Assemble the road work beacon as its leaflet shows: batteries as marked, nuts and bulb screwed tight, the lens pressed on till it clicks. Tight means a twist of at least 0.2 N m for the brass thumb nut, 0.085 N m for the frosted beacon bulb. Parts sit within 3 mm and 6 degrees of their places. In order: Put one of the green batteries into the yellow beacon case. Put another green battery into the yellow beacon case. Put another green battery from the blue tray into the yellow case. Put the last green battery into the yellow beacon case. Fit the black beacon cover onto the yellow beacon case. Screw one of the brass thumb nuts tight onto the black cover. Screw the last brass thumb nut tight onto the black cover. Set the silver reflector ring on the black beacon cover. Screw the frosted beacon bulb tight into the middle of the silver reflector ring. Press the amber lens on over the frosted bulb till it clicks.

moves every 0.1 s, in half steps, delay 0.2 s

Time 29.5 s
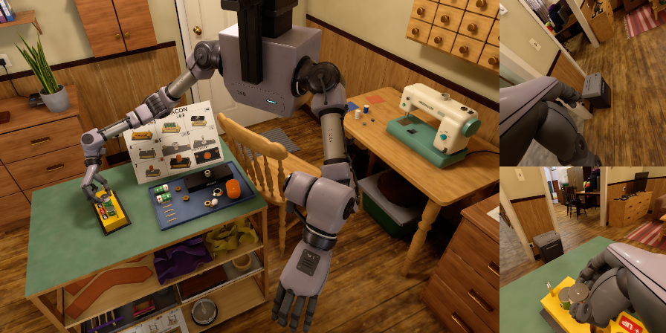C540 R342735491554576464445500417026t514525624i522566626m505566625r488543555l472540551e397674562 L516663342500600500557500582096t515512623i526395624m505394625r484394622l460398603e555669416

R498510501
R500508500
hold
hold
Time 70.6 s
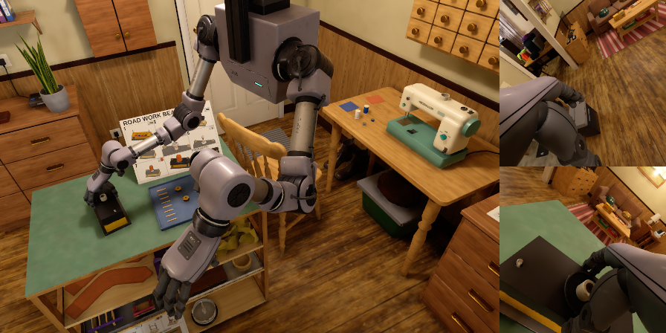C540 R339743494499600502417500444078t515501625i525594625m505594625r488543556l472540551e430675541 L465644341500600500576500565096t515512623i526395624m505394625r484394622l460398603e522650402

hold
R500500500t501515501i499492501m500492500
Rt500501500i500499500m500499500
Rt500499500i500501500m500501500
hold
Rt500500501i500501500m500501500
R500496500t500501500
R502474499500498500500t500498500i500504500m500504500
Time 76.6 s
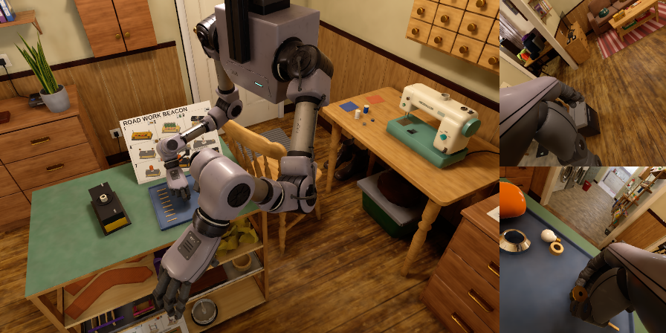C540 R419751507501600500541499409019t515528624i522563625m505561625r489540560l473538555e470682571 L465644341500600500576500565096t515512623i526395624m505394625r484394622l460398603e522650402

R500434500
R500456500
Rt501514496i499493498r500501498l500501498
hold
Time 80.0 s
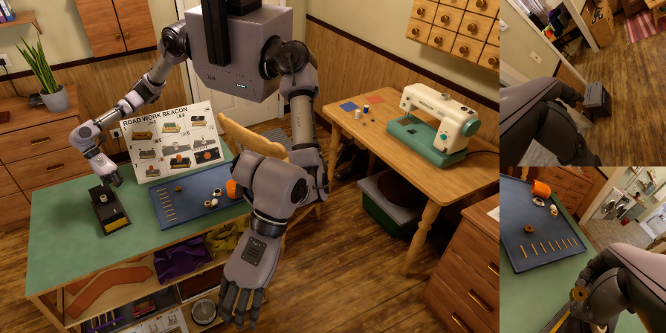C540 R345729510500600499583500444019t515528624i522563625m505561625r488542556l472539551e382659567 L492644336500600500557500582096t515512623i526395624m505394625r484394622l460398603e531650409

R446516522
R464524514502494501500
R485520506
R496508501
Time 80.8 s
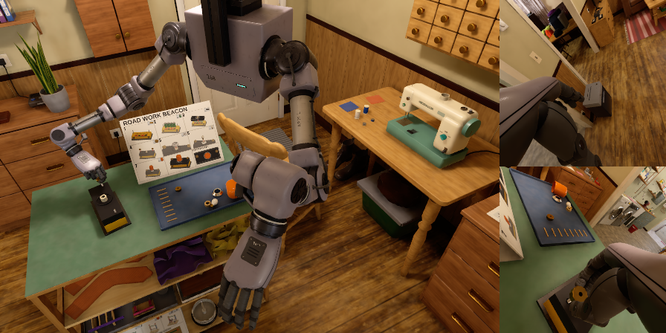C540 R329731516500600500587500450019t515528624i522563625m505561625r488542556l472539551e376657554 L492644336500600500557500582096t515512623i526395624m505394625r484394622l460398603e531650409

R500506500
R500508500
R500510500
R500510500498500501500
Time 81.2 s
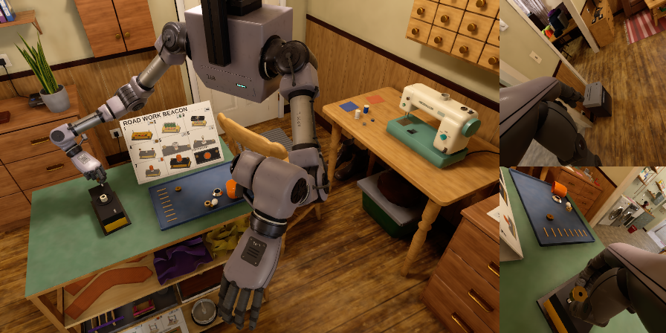C540 R329732516501600499587499450019t515528624i522563625m505561625r488542556l472539551e376658552 L492644336500600500557500582096t515512623i526395624m505394625r484394622l460398603e531650409

R500508500
R500508500
R499510498
R499510498
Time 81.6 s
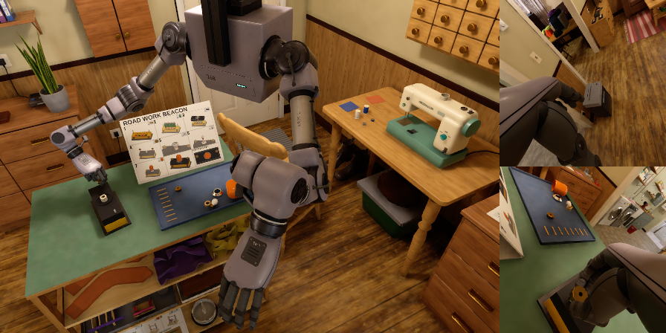C540 R329734516501600498587499450019t515528624i522563625m505561625r488542556l472539551e376658551 L492644336500600500557500582096t515512623i526395624m505394625r484394622l460398603e531650409

R500510500
R500510500
hold
R500502500
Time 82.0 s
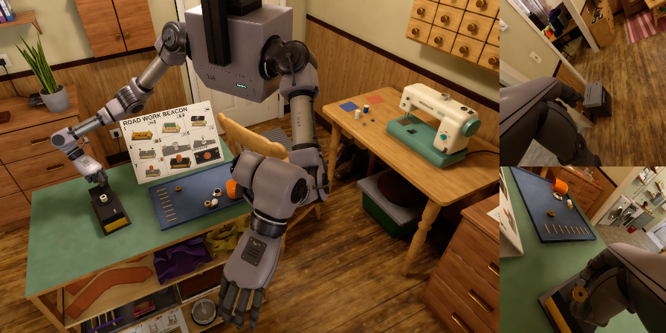C540 R329736516501600498587499450019t515528624i522563625m505561625r488542556l472539551e376658548 L492644336500600500557500582096t515512623i526395624m505394625r484394622l460398603e531650409

hold
hold
R498504501502544501500t501521494i499489497m500489495r500501500l500501500
R500502500504586501500t502526491i499487496m500487494
R501502502502604501500i499486495m500487494
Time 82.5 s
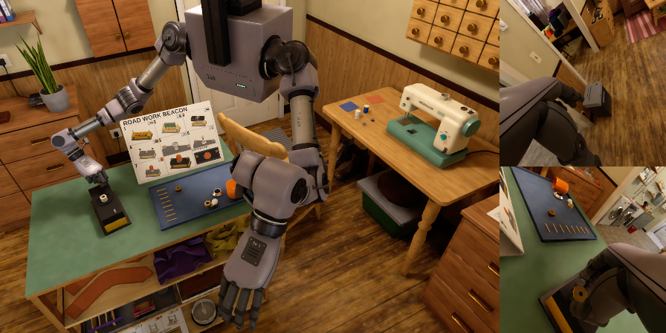C540 R329737516500600499585499448019t515528624i522563625m505561625r488542556l472539551e377658552 L492644336500600500557500582096t515512623i526395624m505394625r484394622l460398603e531650409

R500502500500608500500
R501502502498608501500t502524491
R501502502498606501500t502523492i499488496m500488495
R502502501498598501500
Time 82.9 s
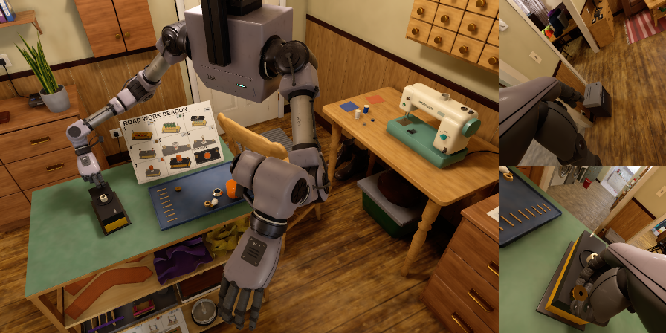C540 R329737516500600502528502404018t515529624i522563625m505561625r488543556l472540551e383655578 L492644336500600500557500582096t515512623i526395624m505394625r484394622l460398603e531650409

R502502501499588502500
R502502499499584502500t502522493m500489495
R502502499497584503500
R502502499499584502500t503521493i499489497
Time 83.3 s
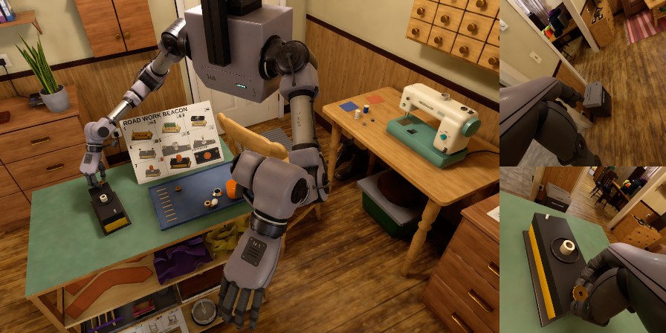C540 R329737516500600501462501408018t515529624i522563625m505561625r488543556l472540551e394656588 L492644336500600500557500582096t515512623i526395624m505394625r484394622l460398603e531650409

R502502499498590501500
R501502498500602500500
R501502498501606502500
R501502498501610502500
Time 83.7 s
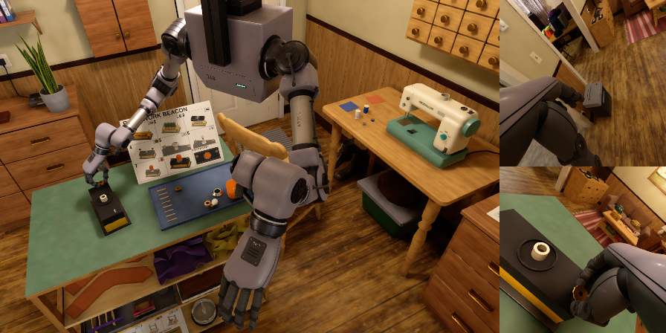C540 R329737516501600500415501447018t515529624i522563625m505561625r488543556l472540551e406666583 L492644336500600500557500582096t515512623i526395624m505394625r484394622l460398603e531650409

R501502498501610502500t502520494i499490497m500490496
R499502498501608502500
R499502498502608499500
R499500498502608499500t503520494
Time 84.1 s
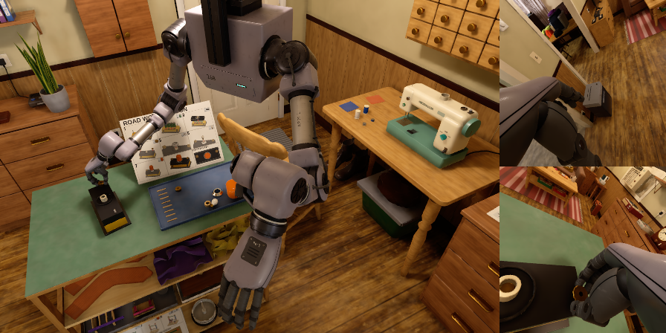C540 R329737516500600499402500522018t514529624i522563625m505561625r488543556l472540551e412677565 L492644336500600500557500582096t515512623i526395624m505394625r484394622l460398603e531650409

R501500498502608499500
R501500498502608499500t504519494i499491497m500491496
R501500498502578499500
R499500498502536499500
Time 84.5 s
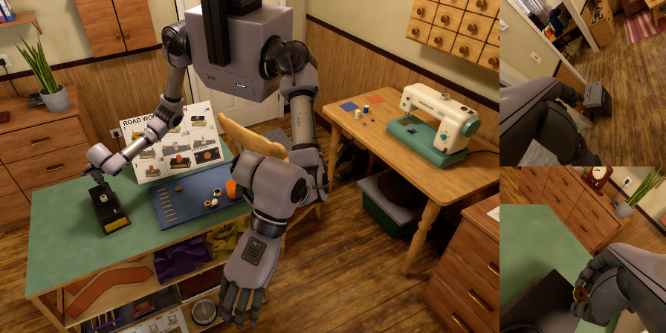C540 R329737516500600499445500584018t514529624i522563625m505561625r488543556l472540551e405678544 L492644336500600500557500582096t515512623i526395624m505394625r484394622l460398603e531650409

R499500498500510500500
Rt504520494i499490497m500489496
hold
Rt503518494m500490496
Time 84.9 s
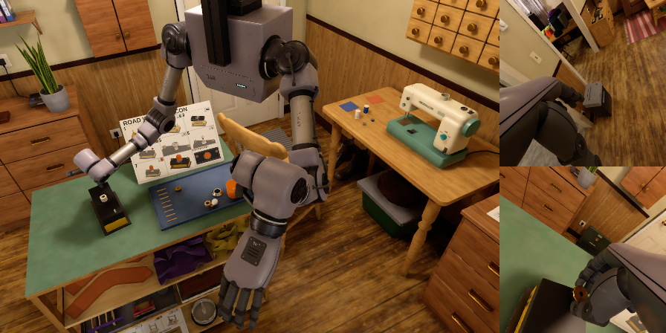C540 R329737516500600500468500595018t515529624i522563625m505562625r488543556l472540551e403677540 L492644336500600500557500582096t515512623i526395624m505394625r484394622l460398603e531650409

Rt501508498i500496499m500496498
R499500498500498500500t499500500i500501500m500501500
R499500498500492500500t500499500
R499502498500484500500t500499500m500501500
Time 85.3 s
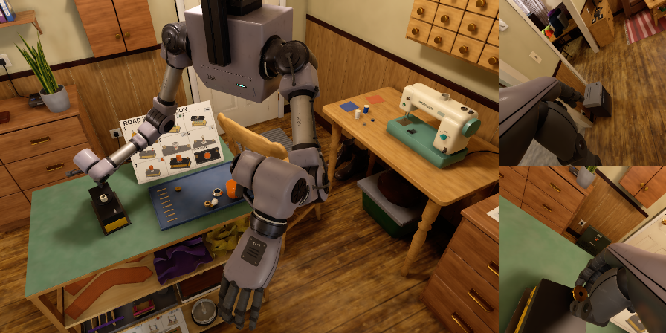C540 R329737516500600500468500595020t515528624i522564626m505562626r488543556l472540551e403677540 L492644336500600500557500582096t515512623i526395624m505394625r484394622l460398603e531650409

R499502498500454500500t500499500i500500499
R499502498498418501500t500498500i500502500m500502500
R501500502498394501500t500495500i501506500m500506499r500499502l500499501
R500500500498386501500t500493500i501508500m500510499r500499505l500499504
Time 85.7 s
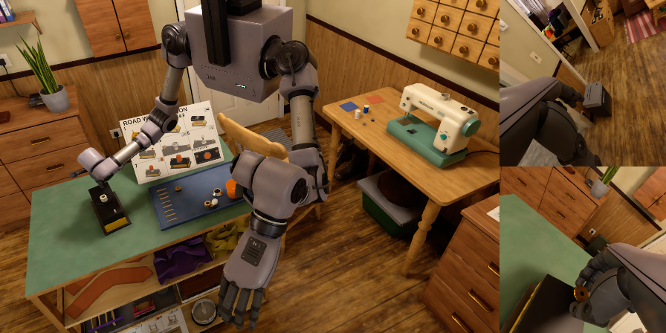C540 R329737516500600500440500580024t515527624i522566625m505565626r488543556l472540551e407679547 L492644336500600500557500582096t515512623i526395624m505394625r484394622l460398603e531650409

R500498500498388501500t500495500i501506500m500508499r500497506l501498505
R501500502498386501500m500503500r500498506l501498505
R501500502498388501500r500499505l500499504
R500500500498386501500l500500503
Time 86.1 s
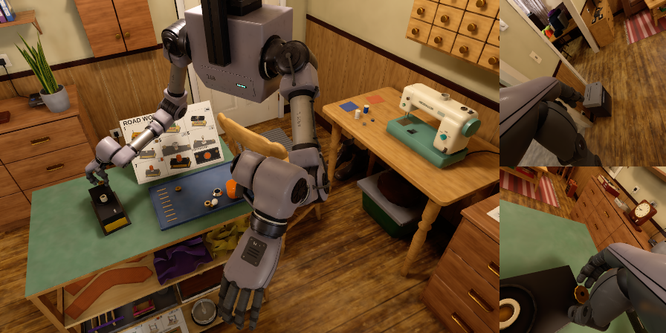C540 R329737516500600501401500512038t515520624i523573625m505574625r489540562l473538556e411675570 L492644336500600500557500582096t515512623i526395624m505394625r484394622l460398603e531650409

R500498500498394501500r500500502l500500502
R499498502498400499500
R499498502498404499500
R499498502498414499500
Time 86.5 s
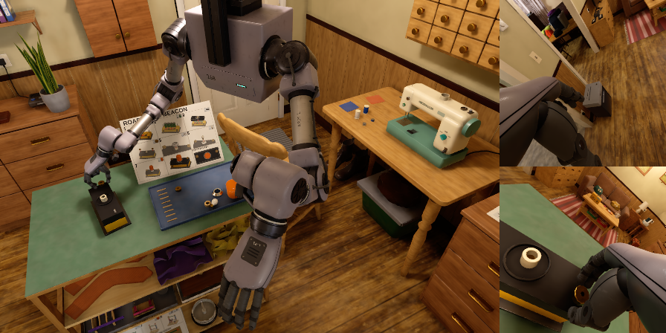C540 R330737515500600501421501438038t515520624i523574625m505573625r489540566l473538559e403664585 L492644336500600500557500582096t515512623i526395624m505394625r484394622l460398603e531650409

R499500502499418498500
R499500502499418498500
R498498499499418498500
R498496499499416496500t500501500i500499500m500499500
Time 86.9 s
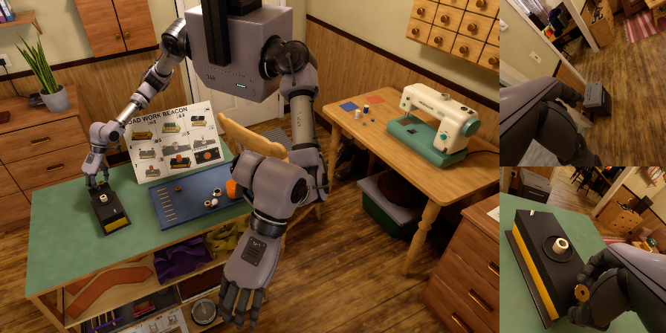C540 R329738516499600501471501404038t515520624i523574625m505573625r489540566l473537559e391655587 L492644336500600500557500582096t515512623i526395624m505394625r484394622l460398603e531650409

R499496498499406496500
R500496500499394496500t501510498i500495499m500496499r500500499l500500499
R499498498499390498500t500502500i500498500m500498500r500500501l500500501
R499498498501386498500t501506499i500497499m500497499r500501500l500501500
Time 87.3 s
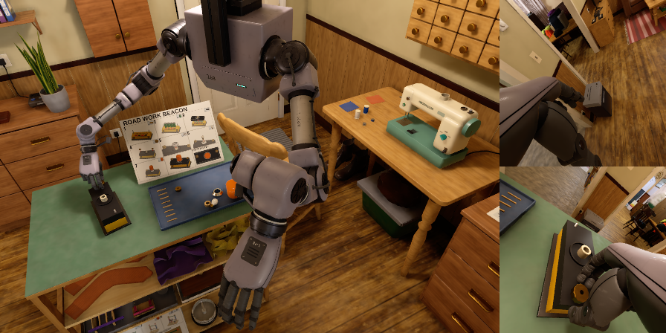C540 R329737516498600500537501407034t515523624i523572625m505572625r489540566l473537559e382656573 L492644336500600500557500582096t515512623i526395624m505394625r484394622l460398603e531650409

R501498498503386497500t500496501i500501501m500501501r500500501l500500501
R503498497503390497500t500498501m500500501
R505496497503424495500t500501501i500497501m500497501
Rt500504500i499494500m500495500
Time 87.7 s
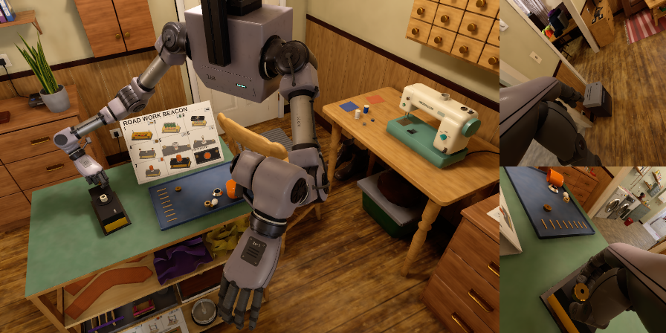C540 R329738516498600499592501462032t515524624i523571626m505570625r489540566l473538560e375658544 L492644336500600500557500582096t515512623i526395624m505394625r484394622l460398603e531650409

Rt500505500i499493500m500494500
R501500502502500499500t500505500i499494500m500494500
Rt500499500i500498500m500498500
Rt501509498i500494498m500497498r500500499l500500499
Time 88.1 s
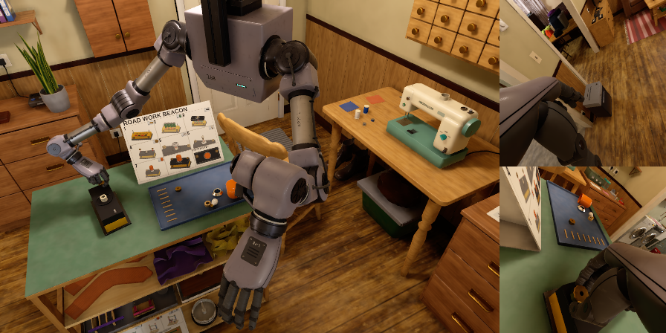C540 R329737516500600500597500475022t515527625i522565626m505564626r489540566l473537560e374657538 L492644336500600500557500582096t515512623i526395624m505394625r484394622l460398603e531650409

Rt502519494i499489496m500492496r500500497l500500497
R500498500500504500500t503528490i499485495m500488495
R500498500500512500500m500489495r500500497l500500497
R498500501500546500500t503528490i499484495m500488495r500500497l500500498
R498500501501586502500r500500497l500500498
R498500501501608502500t503526490r500500497l500500498
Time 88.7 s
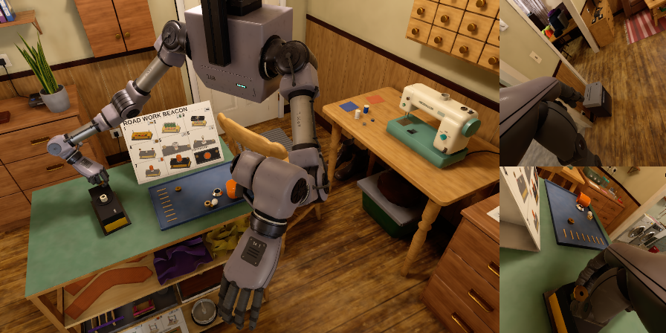C540 R329737516500600500595500469019t515529624i522564626m505562625r489540563l473538556e375658543 L492644336500600500557500582096t515512623i526395624m505394625r484394622l460398603e531650409

R500498500498614501500t503524491m500489495r500501497l500501498
R500498500498616499500t503522492i499486495m500490496l500501498
R500500500498616501500t503521493r500501498l500501498
R500500500498606501500t502520494i499487496m500491497r500501498l500501498
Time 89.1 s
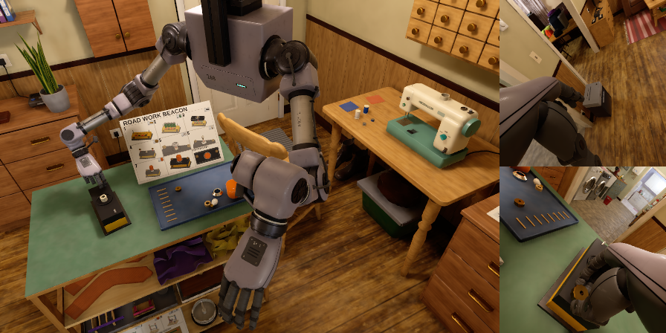C540 R329737516500600502548502412018t515530624i522564626m505563625r488541559l473538554e381656572 L492644336500600500557500582096t515512623i526395624m505394625r484394622l460398603e531650409

R500500500497594503500
R500500500497586503500t502520493r500501499l500501499
R500500500499580502500i499488496r500501499l500501499
R500500500499580502500t502519494m500492497r500501499
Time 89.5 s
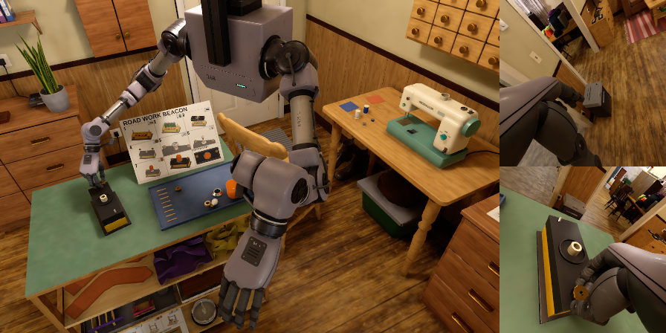C540 R329737516501600501478501403019t515529624i522564626m505563625r488542557l472539552e390654587 L492644336500600500557500582096t515512623i526395624m505394625r484394622l460398603e531650409

R499500498499584502500
R499500498501590502500
R499500498501596502500
R500500500501604502500t503520493
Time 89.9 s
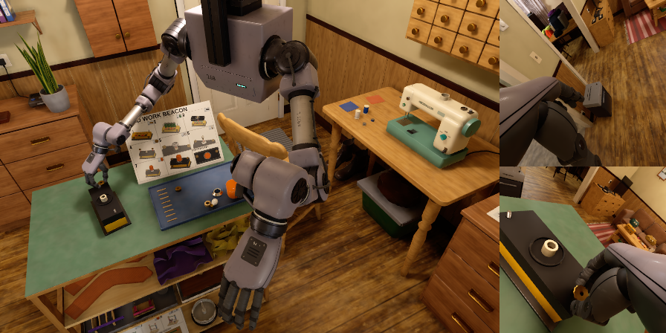C540 R329737516501600500427501432019t514529624i522564626m505563625r488543556l472540551e402663586 L492644336500600500557500582096t515512623i526395624m505394625r484394622l460398603e531650409

R500500500501610502500
R498500499502614501500
R498500499502614501500t503521493i499487496m500491496
R500500500502614501500t504523492
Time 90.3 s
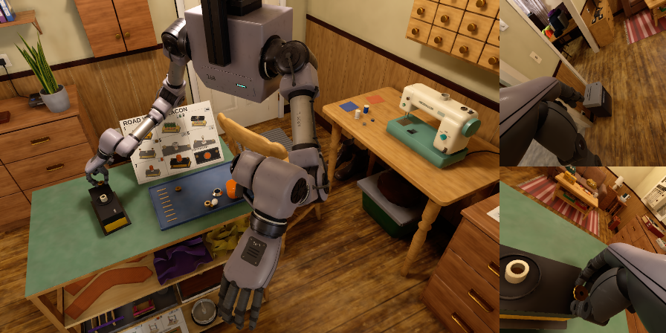C540 R329737516501600499400501500019t515529624i522564626m505563625r488543556l472540551e411675571 L492644336500600500557500582096t515512623i526395624m505394625r484394622l460398603e531650409

R500500500502616501500t504524492i499487496m500491496
R499498498502616499500
R499498498504608499500
R499498498504576499500
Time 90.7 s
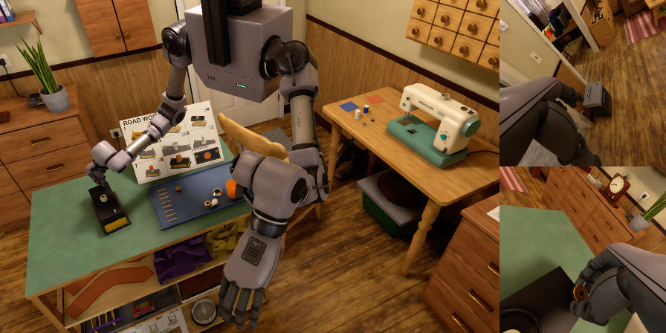C540 R329737516500600499431501573019t515529624i522563625m505562625r488543556l472540551e408679549 L492644336500600500557500582096t515512623i526395624m505394625r484394622l460398603e531650409

hold
hold
Rt503522492
Rt502518494i499489496m500492497
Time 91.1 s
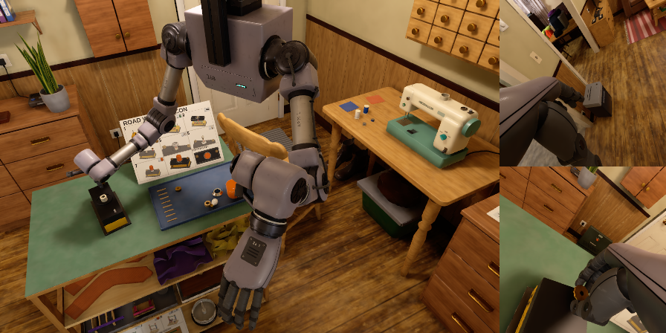C540 R329737516500600500468500595019t515530624i522564626m505563625r488543556l472540551e403677540 L492644336500600500557500582096t515512623i526395624m505394625r484394622l460398603e531650409

Rt501507498i500496499m500497499
R500498500500498500500t500499500i500501500m500501500
R500500500500492500500
R498500501500480500500m500501500
R500500500500448500500t500499500i500501500
R500500500500412500500t500498500i500503500m500502500
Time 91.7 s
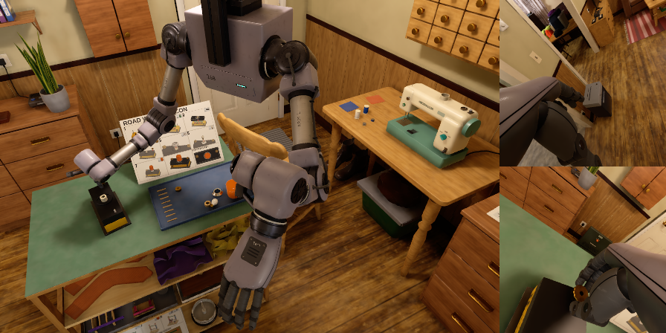C540 R329737516500600500464500593022t515528624i522566626m505564625r488543556l472540551e404677541 L492644336500600500557500582096t515512623i526395624m505394625r484394622l460398603e531650409

R502502501500390500500t500494500i501506500m500506500r500499502l500499502
R501500502498388501500t500493500i501507500m500509500r500498506l501498505
R500498500498386501500t500495500m500506500r500497507l501498506
R500498500498386501500r500498506l500499505
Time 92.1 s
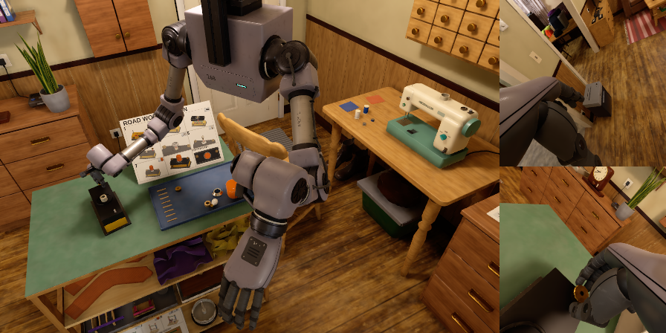C540 R329737515500600501416500555030t515524624i523570626m505569625r488542557l472539552e411678559 L492644336500600500557500582096t515512623i526395624m505394625r484394622l460398603e531650409

R500500500498386501500r500500504l500500504
R501500502498386499500r500500503
R501498502498392499500
R500498500498400499500
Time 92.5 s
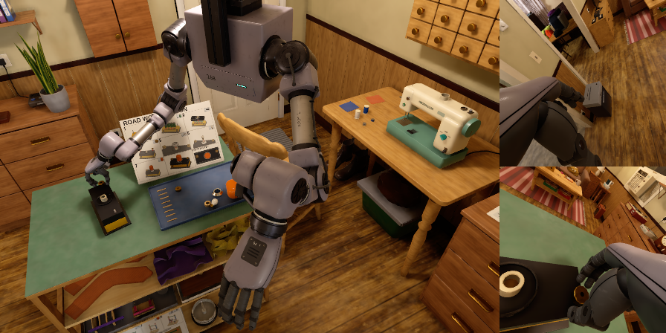C540 R329737516500600501403500477038t515520624i523574626m505573625r489540564l473538558e408669580 L492644336500600500557500582096t515512623i526395624m505394625r484394622l460398603e531650409

R500498500498408499500
R499498502498412499500
R497498503498418499500
R498500501499418498500
